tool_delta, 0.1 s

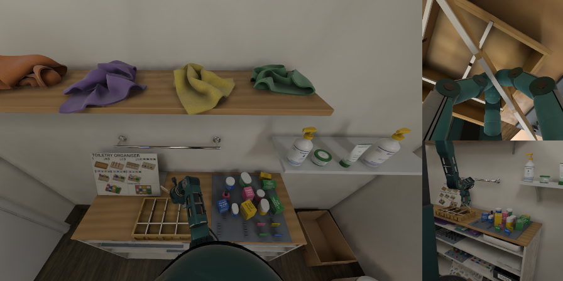R -162 827 346, 0 100 4, 100 0 -3, 0, tips 0 -6 152, 11 6 152, -6 3 152. Base. Head 8 44. Camera 943, 0 69 72, 100 0 0

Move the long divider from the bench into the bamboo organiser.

R481449502503501457519t500521487i474485480m525486480
